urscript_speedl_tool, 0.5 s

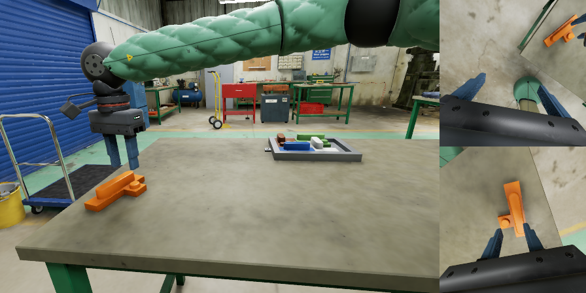R -224 187 459, 1 100 0, -93 1 36, 43. L -365 24 243, 0 100 0, 97 0 26, 110. Camera 262, -1 32 95, 100 3 0

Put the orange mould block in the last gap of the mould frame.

speedl(in_tool([0.024, 0.026, 0.016, 0.00, 0.00, 0.01]), a=5) # right
rq_move(155) # right
speedl(in_tool([0.000, 0.001, 0.000, 0.00, 0.00, 0.00]), a=5) # left
rq_move(0) # left
